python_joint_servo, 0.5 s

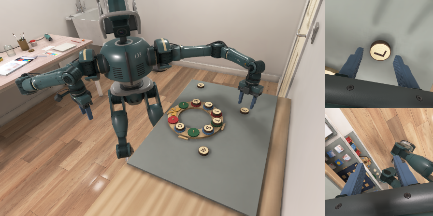R joints 98 58 -77 119 -76 105 -60, 373 -233 156, 0 0 -100, -84 -54 0, 54. L joints 88 83 -85 75 -84 90 -68, 412 576 62, 7 -11 -99, 87 50 0, 57. Torso joints 257. Base. Camera 1196 -4 760, -78 13 -62, 21 97 -7
right.servo_j([1.716, 1.019, -1.350, 2.082, -1.325, 1.829, -1.040])
right.gripper.move(0.054)
left.servo_j([1.541, 1.456, -1.483, 1.310, -1.475, 1.577, -1.193])
left.gripper.move(0.057)
torso.move(0.257)
base.move(0.000, 0.000, 0.000)

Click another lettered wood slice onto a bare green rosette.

left.servo_j([1.503, 1.437, -1.498, 1.302, -1.467, 1.524, -1.189])
